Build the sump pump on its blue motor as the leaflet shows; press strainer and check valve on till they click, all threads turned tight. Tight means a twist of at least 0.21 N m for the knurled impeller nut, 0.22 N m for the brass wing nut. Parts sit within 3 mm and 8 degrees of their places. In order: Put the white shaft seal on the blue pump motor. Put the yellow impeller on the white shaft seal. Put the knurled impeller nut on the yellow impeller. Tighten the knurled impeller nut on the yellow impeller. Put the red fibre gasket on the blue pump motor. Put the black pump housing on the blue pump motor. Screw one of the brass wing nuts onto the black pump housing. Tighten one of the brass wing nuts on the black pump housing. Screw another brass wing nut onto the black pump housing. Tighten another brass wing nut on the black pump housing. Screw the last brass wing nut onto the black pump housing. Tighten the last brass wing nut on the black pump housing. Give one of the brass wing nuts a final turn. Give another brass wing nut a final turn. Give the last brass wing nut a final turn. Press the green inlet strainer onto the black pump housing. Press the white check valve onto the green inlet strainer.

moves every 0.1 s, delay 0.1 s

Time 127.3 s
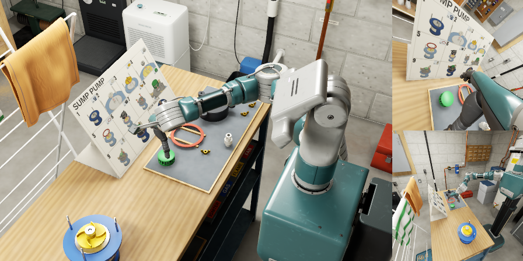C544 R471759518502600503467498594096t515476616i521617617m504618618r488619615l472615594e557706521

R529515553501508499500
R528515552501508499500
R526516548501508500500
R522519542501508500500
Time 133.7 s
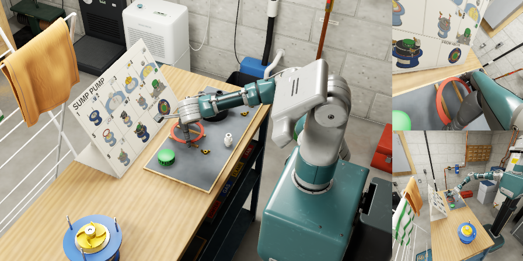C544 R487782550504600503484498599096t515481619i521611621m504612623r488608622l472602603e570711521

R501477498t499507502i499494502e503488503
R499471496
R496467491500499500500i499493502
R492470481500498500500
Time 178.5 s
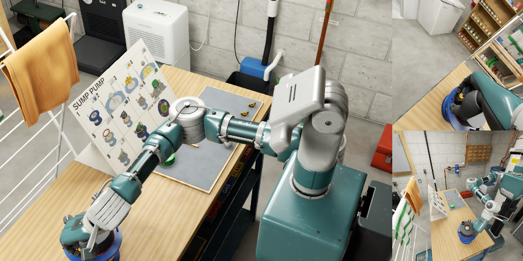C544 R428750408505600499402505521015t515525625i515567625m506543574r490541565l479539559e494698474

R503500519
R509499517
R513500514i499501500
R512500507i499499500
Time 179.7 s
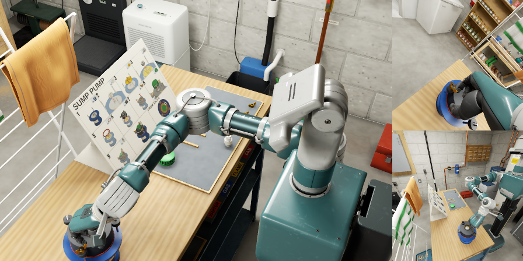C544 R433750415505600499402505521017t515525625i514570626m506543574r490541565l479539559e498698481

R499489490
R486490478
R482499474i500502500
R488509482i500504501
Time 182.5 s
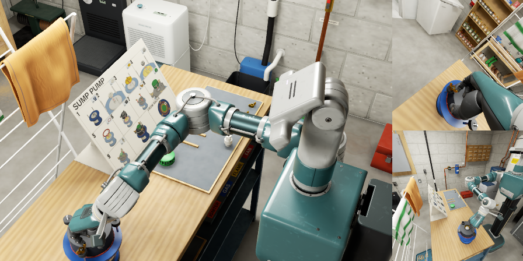C544 R432750415504600499402504521018t515525625i515573626m506543575r490541565l479539559e498698481

R500488490i500493499
R487491477
R482499473i500498500e486499473
R487509481i500501500e491503481
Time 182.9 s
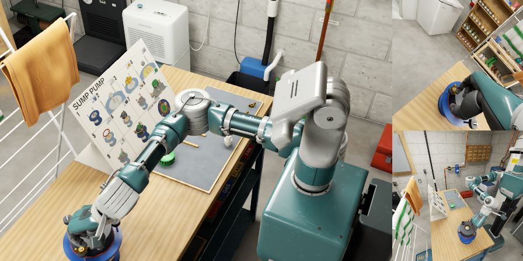C544 R430747408505600499402505521015t515525625i515566625m506543574r490541565l479539559e495696475

R494513496i500502500e499505496
R496509507i500502500
R496502514
R500500518
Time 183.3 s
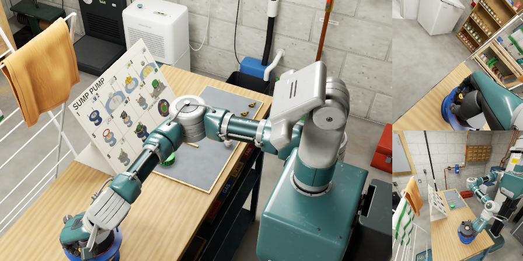C544 R427751409505600499402505521015t515525625i515567625m506543575r490541565l479539559e495698474

R506500518
R512500514
R514497510
R510491505
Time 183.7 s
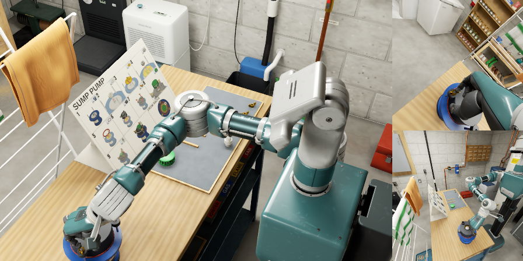C544 R430750415504600499402505521018t515525625i515572626m506543575r490541565l479539559e498698480

R505487501
Ri500494500
Ri500497500
Ri500499500
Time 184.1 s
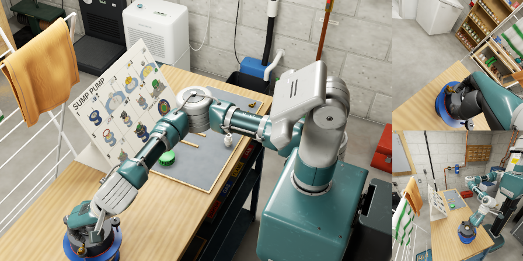C544 R431747415505600499402505521016t515525625i515568626m506543574r490541565l479539559e498696481

hold
Ri500501500
hold
R501499499
R502497500
R504494504t501501500i500499500
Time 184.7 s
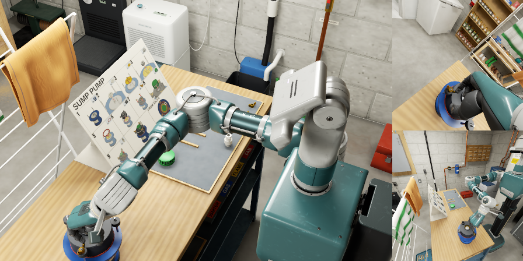C544 R431747415505600499402505521016t515525625i515568626m506543575r490541565l479539559e498696481

R510492513500502500500t501502500i500498500e508493514
R517491523500504500500t500502500
R525493535500507500500
R532496544500508500500
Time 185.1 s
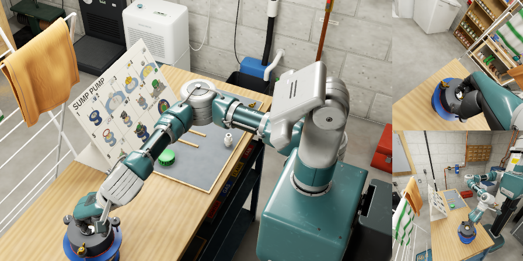C544 R437744424504600499404505526013t515527625i515567626m506543575r490541565l479539559e503694489

R536498551500509501500e537500542
R537500553500509501500e542498542
R538503554501510500500e544499538
R538506553501510499500e548502536
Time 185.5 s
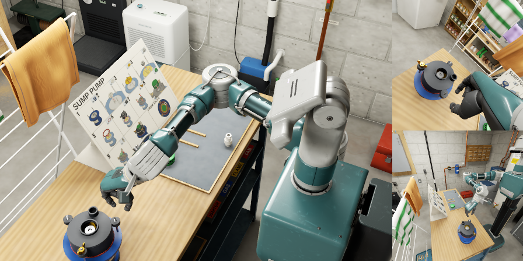C544 R449744442503600498407503536013t515527625i515567626m506543575r490541565l479539559e515694502

R537509553501509499500e552504533
R537511552500509500500e556504530
R537513553501509500500e557504525
R537513553501510500500e559502521
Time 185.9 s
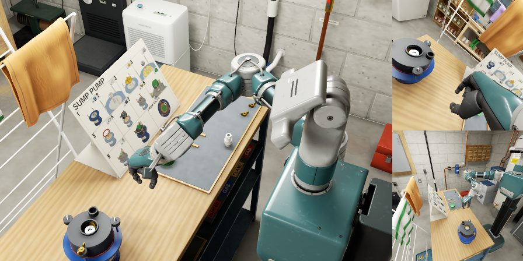C544 R464748464503600498413503549013t515527625i515567626m506543575r490541565l479539559e535695515

R537513553501510500500
R538514552500510500500
R538515552501509500500
R537513552501509500500
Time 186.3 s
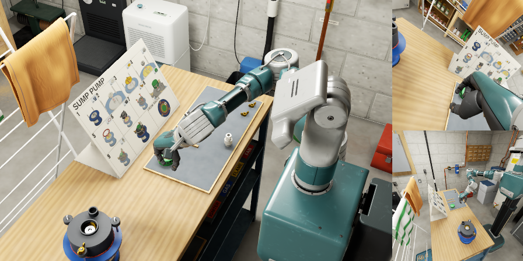C544 R479753486502600498420503560013t515527625i515567626m506543575r490541565l479539559e560696523

R537513553501509500500
R537513553500510501500
R538513553501510501500
R538513552501510500500
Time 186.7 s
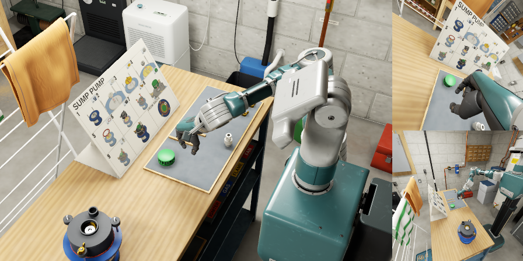C544 R495759510501600498430502571013t515527625i515567626m506543575r490541565l479539559e589695522

R538513552501510500500
R537513552501509500500
R537512553501509500500
R538513552501510500500
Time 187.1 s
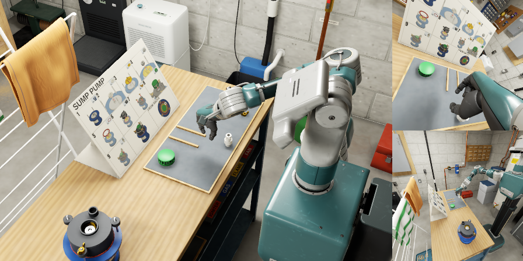C544 R508764529501600499438501578013t515527625i515567626m506543575r490541565l479539559e601693519

R538513552501510501500
R538514551501510501500
R537514552501509500500
R537514552501509500500e508500497
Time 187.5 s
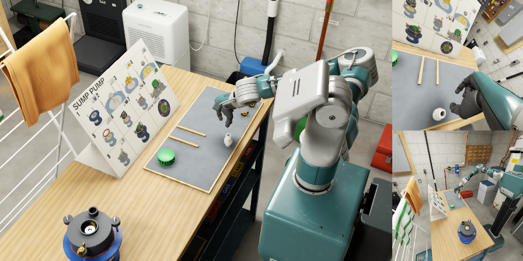C544 R522770551500600499449501586013t515527625i515567626m506543575r490541565l479539559e610690515

R536515550501509500500e504502499
R535516548501509501500e499503500
R529516540501508500500
R523516531501506500500
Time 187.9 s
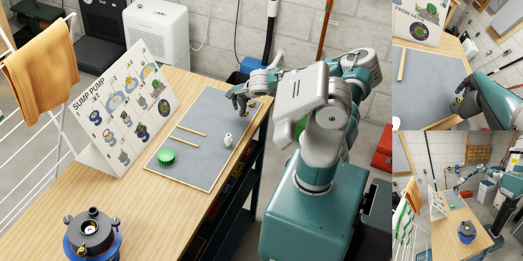C544 R536777571500600500460500592013t515527625i515567626m506543575r490541565l479539559e612690514

R514513518501504500500
R508509509
R502505502
R501501500
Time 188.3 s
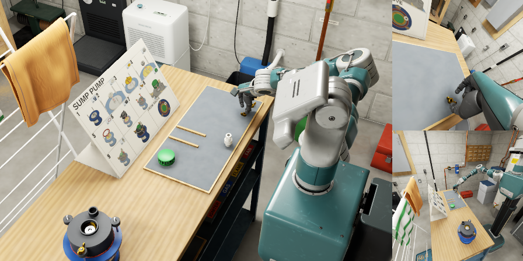C544 R541782579500600500465500594013t515527625i515567626m506543575r490541565l479539559e610691515

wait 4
R500499498
hold
hold
hold
R500500498
hold
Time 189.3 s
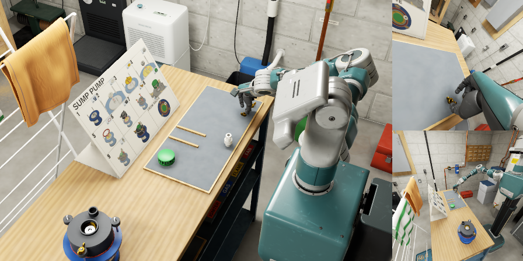C544 R541782579500600500465499594013t515527625i515567626m506543575r490541565l479539559e610691515

R500502497
R501503497
R501505496500499500500
R501506497
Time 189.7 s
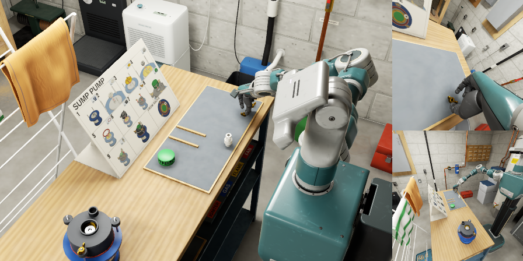C544 R541783578500600500465500594013t515527625i515567626m506543575r490541565l479539559e609692515

R500507497
R500507498
R500506498
R500504499
